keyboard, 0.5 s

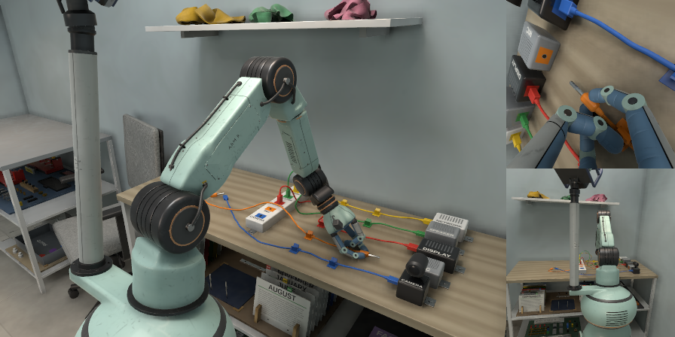R 290 610 853, 56 72 -42, -57 70 43, 17, tips 0 26 96, 12 -1 143, -12 -1 143. Base. Camera 622, -1 37 93, 100 3 0

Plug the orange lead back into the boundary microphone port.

> d43 r13 s33 i1 j3 x1 thumb 0 2 4
